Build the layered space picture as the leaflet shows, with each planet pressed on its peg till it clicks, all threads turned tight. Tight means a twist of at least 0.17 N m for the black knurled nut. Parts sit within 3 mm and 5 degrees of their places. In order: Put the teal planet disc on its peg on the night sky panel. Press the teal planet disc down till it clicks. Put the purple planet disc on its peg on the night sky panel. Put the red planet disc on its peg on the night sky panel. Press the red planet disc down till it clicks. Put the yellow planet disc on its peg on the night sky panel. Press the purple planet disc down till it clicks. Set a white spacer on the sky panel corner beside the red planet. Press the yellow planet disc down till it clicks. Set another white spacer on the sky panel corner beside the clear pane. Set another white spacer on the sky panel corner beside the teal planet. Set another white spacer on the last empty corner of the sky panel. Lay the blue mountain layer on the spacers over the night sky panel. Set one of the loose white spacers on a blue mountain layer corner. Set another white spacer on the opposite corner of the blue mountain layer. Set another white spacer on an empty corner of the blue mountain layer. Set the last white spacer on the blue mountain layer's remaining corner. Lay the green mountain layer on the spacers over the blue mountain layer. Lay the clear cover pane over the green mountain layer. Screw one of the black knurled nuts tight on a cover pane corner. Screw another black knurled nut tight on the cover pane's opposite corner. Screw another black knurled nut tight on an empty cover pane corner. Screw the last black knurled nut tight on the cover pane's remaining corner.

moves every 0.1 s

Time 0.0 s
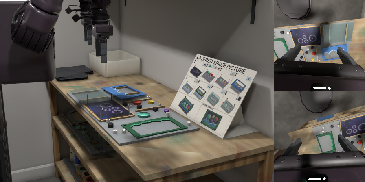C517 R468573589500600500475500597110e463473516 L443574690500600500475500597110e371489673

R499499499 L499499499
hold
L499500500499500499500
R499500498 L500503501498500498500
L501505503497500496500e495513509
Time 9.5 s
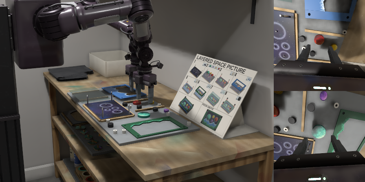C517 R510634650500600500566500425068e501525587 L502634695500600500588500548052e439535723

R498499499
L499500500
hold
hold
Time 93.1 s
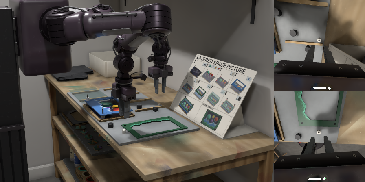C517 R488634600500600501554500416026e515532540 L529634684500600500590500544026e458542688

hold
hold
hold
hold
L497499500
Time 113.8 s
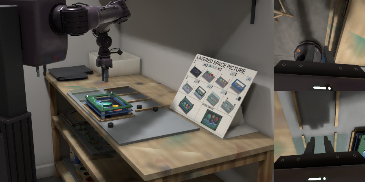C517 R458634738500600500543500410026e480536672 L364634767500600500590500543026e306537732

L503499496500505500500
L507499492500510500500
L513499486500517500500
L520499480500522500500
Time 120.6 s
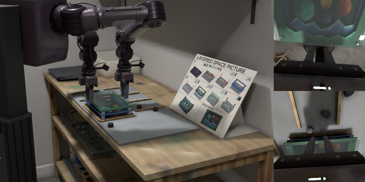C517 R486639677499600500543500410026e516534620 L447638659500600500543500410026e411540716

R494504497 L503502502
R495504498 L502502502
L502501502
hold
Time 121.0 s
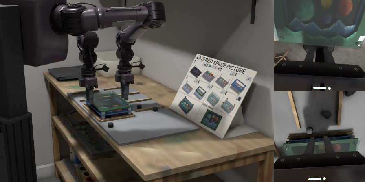C517 R486640678498600500543500410026e516535620 L447640659501600501543500410026e411541716

hold
R495500498 L502499501
R496501498 L502500501
R497500498 L501500501
R499500499 L499499500
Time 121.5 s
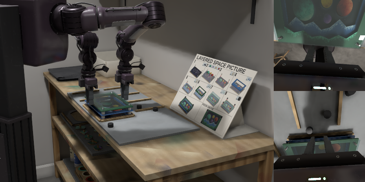C517 R486640677498600499543500410026e516535620 L447640659502600501543500410026e411541715

R501500500 L497499500
R502500501 L496499499
R502500501 L496499498
L498499499
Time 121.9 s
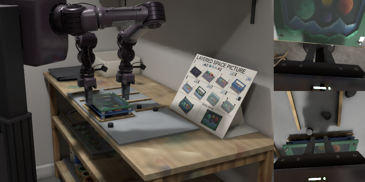C517 R487640678497600499543500410026e516535621 L446640659502600501543500410026e411541716

hold
hold
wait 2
R498499500 L498499500
R497499501 L497500501
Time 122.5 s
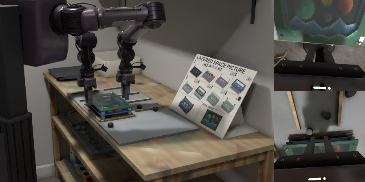C517 R487640678497600499543500410026e516535621 L446640659502600501543500410026e411541716

hold
hold
hold
R499493499500500500509e500494499 L498494499500500500508
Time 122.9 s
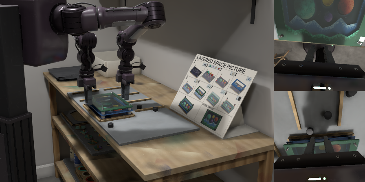C517 R487640678497600499543500410026e516535621 L445640659502600501543500410026e411541716

R501488499500498500500 L498488499
R505486499500491500500 L499486500
R510487497500483500500 L499488500
R518491495500474499500 L499493500
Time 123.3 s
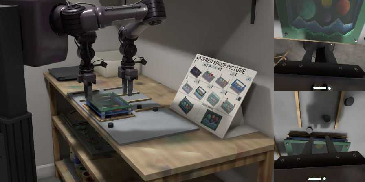C517 R491635677498600499559500419035e516531618 L445634659502600501543500410034e410539717

R527497492500467499500
R535499490501463499500
R542499489501462499500e502502478
R543499488501462500500e501506481
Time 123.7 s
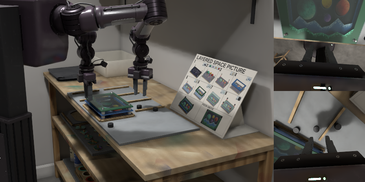C517 R507634673499600499593500463035e517530610 L445634659502600501543500410034e410538717

R540500488501462500500e501507481
R533499491501462499500 L498499500
R525499493501465499500
R517499496501474499500
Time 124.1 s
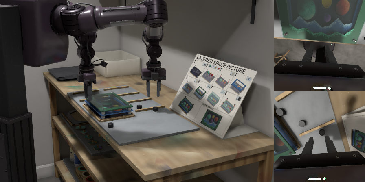C517 R522635669500600500599500516035e517532603 L445634659502600501543500410034e410538717

R510499497500484500500e500504499
R503499498500492500500e501507498 Le500497499
R500499499
hold
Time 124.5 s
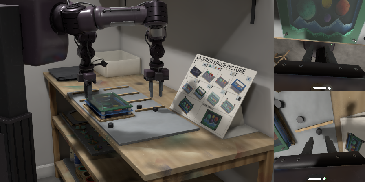C517 R524635669500600500596500526035e517533602 L445634659502600501543500410034e410537717

R498499500
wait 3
R498499500
hold
hold
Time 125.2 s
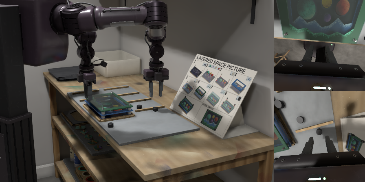C517 R523634669500600500597500526035e517533602 L445634659502600501543500410034e410537717

hold
R498512499 L500500503500496500500
R498526499 L501500508500490500500
R499531499 L503499516500482500500
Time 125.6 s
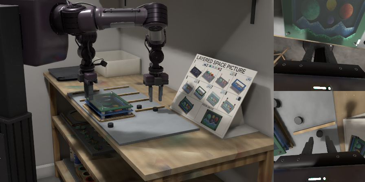C517 R523642669500600500597500526035e517535604 L446634661502600502552500415034e409538718

R499530500 L506499524500474500500
R498524500 L508500534500470500500
R498516500500500499465 L510500541500469500500
R498507499 L512499546500469500500e486487514
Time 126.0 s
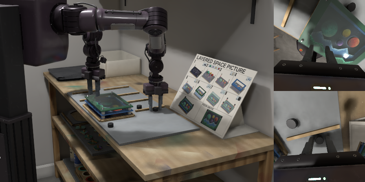C517 R523652669500600500596500526035e517539608 L451635678501600502585500447034e403540725

R499501499 L513499549499469500500e490478508
L515498550500468500500e489488510
L515498551500468500500e490500509
L513500551500469500500
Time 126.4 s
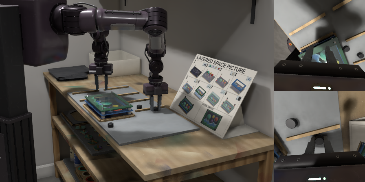C517 R523652668500600500597500526024e517540607 L458634700499600501600501494034e398534729

L513500551500469500500
L513499547500469499500
R498498499 L511499542500469499500
R498491499 L509499535500470500500
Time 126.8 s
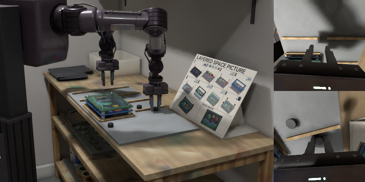C517 R523652669500600500596500526024e517540607 L464634721499600500591500541034e396538731

R499481499 L506499526500472500500e505503496
R499468500 L504500517500479499500e505497497
R498459499 L502499510500487499500e504498497
R498465499 L500499504
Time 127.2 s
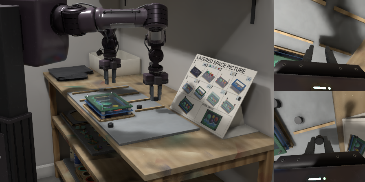C517 R523637669501600501597499526024e517536602 L466634728500600500576500564034e397538731

R499477500 L499499500500499500500
R499488500
hold
hold
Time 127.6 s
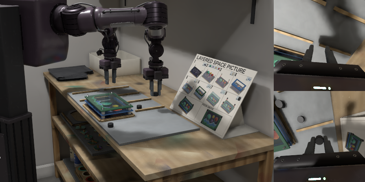C517 R523633669500600500597500526024e517534601 L466634728499600500576501565034e397538730

hold
hold
L498499500
hold
R499500499
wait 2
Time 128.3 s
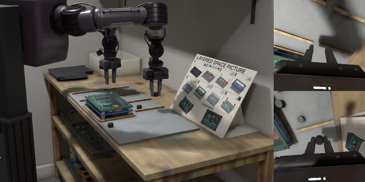C517 R523634668500600500597500526024e517534601 L466634728499600500576501564034e397538730

hold
B500500497
B500501487
B500502472
B501503458
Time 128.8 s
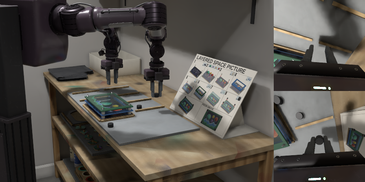C517 R524633663500600500598500522024e516534596 L470634725500600500579501561034e401538730

B501503446
B501504438
B501504432
B501505429
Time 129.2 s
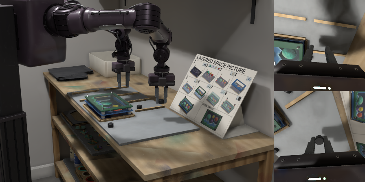C517 R528634638500600500600500504024e507534573 L486634709499600500589501545034e419538727

B501505429
B501504433
B501503440
B501503449
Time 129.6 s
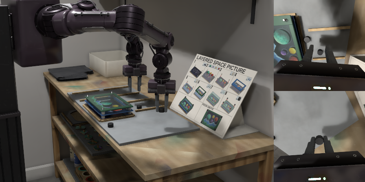C517 R526633610500600500599500483024e492534551 L500634688499600500597501526034e438538719

B501503460
B501502474
B500501488
hold
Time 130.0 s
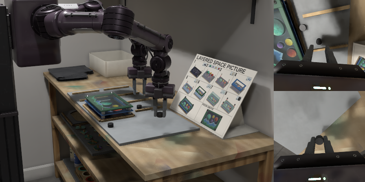C517 R524634598500600500597500474024e485534543 L504634678499600500598501517034e446538715

hold
hold
hold
R496496502500495500500 L499511498
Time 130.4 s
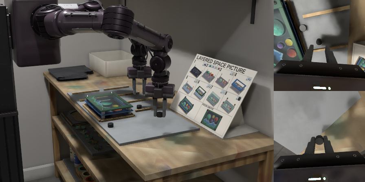C517 R524634599500600500597500475024e485534543 L504634679499600500598501518034e446538715

R491493505500490500500 L498524496
R485492510500482500500 L498528497
R478493514500474500500 L499527500500500499500
R470495519500470500500 L499523501
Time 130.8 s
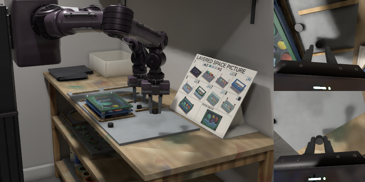C517 R518631602500600500600500502024e485533543 L504646677499600500598500518034e447545712

R464498523500469500500 L498518501500500499466
R459499527500469500500 L498510501
R456499529500469500500e511495519
R455499529500468501500e513494524
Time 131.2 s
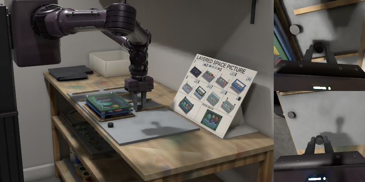C517 R501631614501600500588500548024e488531548 L504651678500600500598500518034e447548711

R455499529500468501500e514495527 L498499500
R454499529500469500500
R455500529500469500500
R458500527500468500500
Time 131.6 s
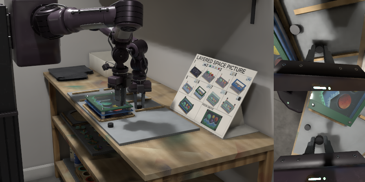C517 R481631626500600500555500584024e494530562 L504651678500600500598500518024e447548711

R462499525500469500500 L498498501
R469499520500470501500 L496492502500495500500
R475499515500472501500e504496527 L493483504500487500500
R483499510501479500500 L487471508500476500500
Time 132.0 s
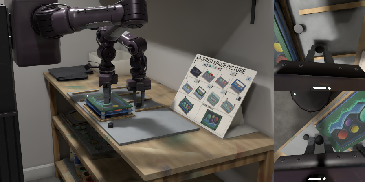C517 R468631635500600500511500599024e497529577 L503648678500600500596500527024e446546714

R489499506500487500500 L481460512500467500500e489478528
R494499504500494500500 L475461517500462500500e487471531
L469469521500460501500e482473532
L465482524500459501500e479480531
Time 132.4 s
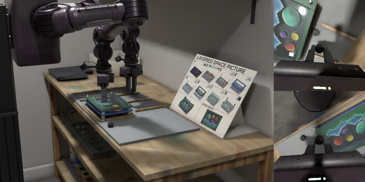C517 R465630637500600500498500600024e498528580 L493632685501600500568499573024e439536728

L463493525500458501500e475491533
L465497523499459500500e474499531
L468499521500459500500e476497526
L473500517500460501500e480499520
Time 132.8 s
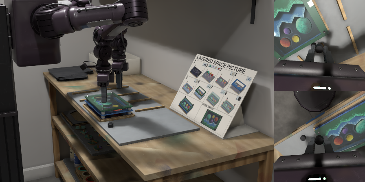C517 R465630637500600500499500600024e498528580 L478630696501600500511500599024e428532742

L479500513500464501500e483504516
L486499509500473500500e489505509
L491500505500483500500
L496500502500492500500
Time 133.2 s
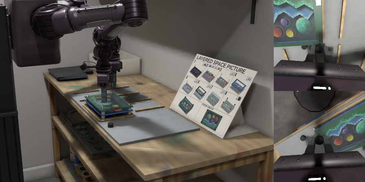C517 R465630637500600500499500600024e498528580 L471630700500600500469500595024e421534747

L498499500
L499499499
L499499499500500500500
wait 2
R499500499 L500500499
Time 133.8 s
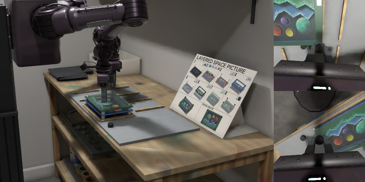C517 R465630637500600500499500600024e498528580 L471630700500600500467500594024e421534747

hold
L499499498
R499499499
hold
hold
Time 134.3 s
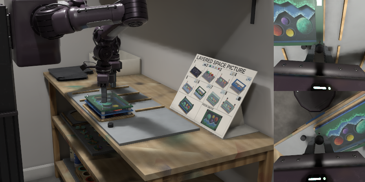C517 R465630637500600500499500600024e498528580 L471630700500600500467500594024e422534747

R496505499 L496504499
R492511499 L494508499
R493511500 L495509499
R498509500 L498508500
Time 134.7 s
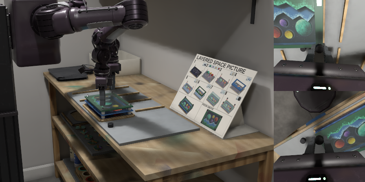C517 R463634637500600500499500600024e498531582 L470633700500600500467500594024e421536747

R499507499 L499506500
R499504499 L499505499
R499503499 L499504499
R499504500 L499503499
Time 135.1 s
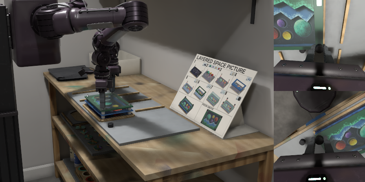C517 R463637637500600500499500600024e498533582 L470636700500600500467500594024e422537747

R499504500 L499503500
R499505500 L499504500
R499506500 L499503499
hold
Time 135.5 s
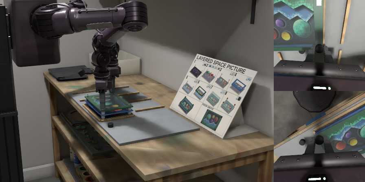C517 R463637637500600500499500600024e498533582 L469637700500600500467500594024e422538747

hold
R499499500
R500492500
R502484500
R503481499
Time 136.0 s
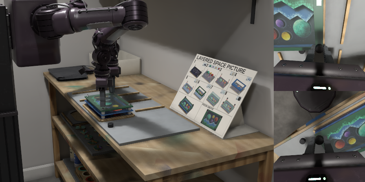C517 R464634637500600500499500600024e498531581 L469637700500600500467500594024e422538747

R503487499
R502495500
hold
hold
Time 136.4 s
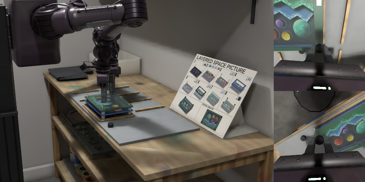C517 R465630637500600500499500600024e498529580 L469637700500600500467500594024e422538747

hold
R496505499
R494511499
R495511500
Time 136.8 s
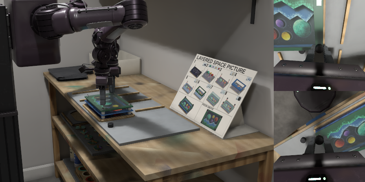C517 R464634637500600500499500600024e498531581 L469637700500600500467500594024e422538747

R498509500
R499507500
R500505500
R499504499
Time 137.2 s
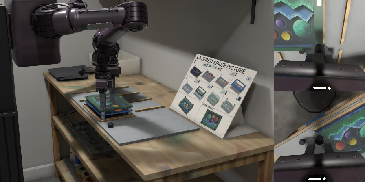C517 R463637637500600500499500600024e498533582 L469637700500600500467500594024e422538747

R499503499
R500504500
R499505500
R499503499
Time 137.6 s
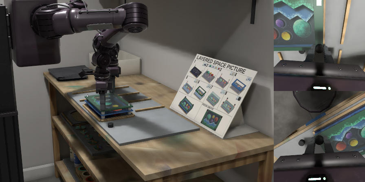C517 R463638637500600500499500600024e498534583 L469637700500600500467500594024e422538747

hold
hold
R499501499500525500500 L499501499500525500500e504494496
R499501499500550500500e500507499 L499501499500550500500
R499501499500558500500 L499501499500558500500
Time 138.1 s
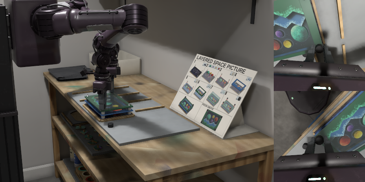C517 R463638637500600500535500594024e498535582 L469637700500600500503500600024e423535746

R499501500500559500500 L499501500500559500500
R499501500500559500500 L499501500500559500500e507487492
R499501500500560500500 L499501500500560500500
R499501500500560500500 L499501500500560500500
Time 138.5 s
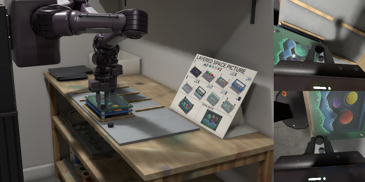C517 R463638637500600500595500531024e498540580 L469637700500600500580500559024e424530744

R499501500500559500500 L499501500500559500500e507486491
R499501500500559500500e501499500 L499501500500559500500
R500501500500560500500e500495502 L499501500500559500500e505492493
R500501500500559500500 L500501500500559500500e503498497
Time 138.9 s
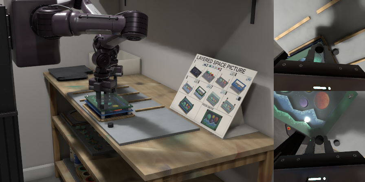C517 R463638637500600500584500445024e498541579 L469637700500600500597500474024e426524741

R500501500500559500500e500504498 L500501500500559500500e503500497
R500501500500560500500e500498501 L500501500500558500500e501499499
R500501500500560500500 L500501500500558500500e500502501
R500501499500560500500 L500501500500559500500
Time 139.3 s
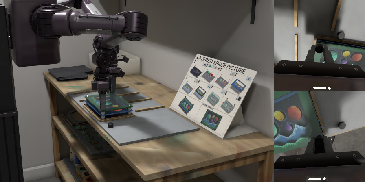C517 R463638637500600500509500400024e498542579 L469637700500600500540500408024e426524741

R500501499500559500500e500498501 L500501500500559500500e501503500
R500501499500559500500e501494503 L500501500500559500500e501504500
R500501499500560500500 L500501500500559500500e502501498
R500501499500560500500e500500500 L500501500500559500500e501503500
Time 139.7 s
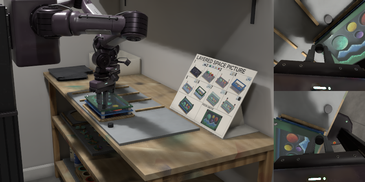C517 R463638637500600500428500431024e498542579 L469637700500600500453500412024e427523741

R500501499500559500500e500497502 L500501500500559500500
R500500499500559500500 L500501500500558500500e501502500
R500500499500559500500e500505498 L500501499500558500500e500504502
R500500499500559500500e500498502 L500501499500559500500e501502500
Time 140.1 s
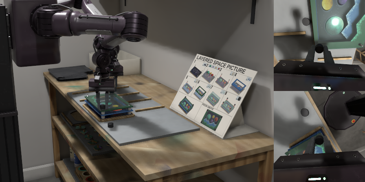C517 R463638637500600500401500513024e498542579 L469637700500600500402500482024e426523741

R499500499500556500510 L499501499500556500510
R499500499500540500507 L499501499500540500507
R499500499500522500500e499502501 L499501499500522500500
R499500499500509500500 L499500499500509500500
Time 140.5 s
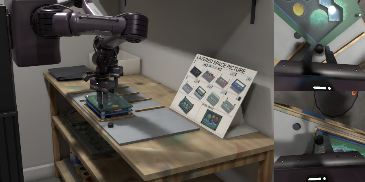C517 R463638637500600500427500568024e498542579 L469638699500600500409500542034e427521740

hold
L499499500
hold
hold
hold
